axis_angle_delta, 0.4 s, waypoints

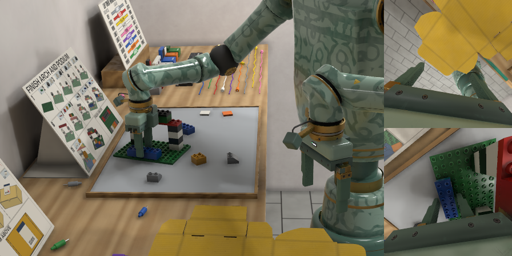R 493 -331 39, 1 1 -100, -71 -70 -2, 42. L 319 320 168, 0 0 -100, -1 -100 0, 110. Base. Camera 905 1207 736, -32 -87 -37, -93 36 -6

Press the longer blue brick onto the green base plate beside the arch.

right position: 0.1 0.0 0.7; rotation: -0.08 1.00 -0.03 0.5
left position: 0.0 0.0 0.0
base: 0.0 0.0 0.0
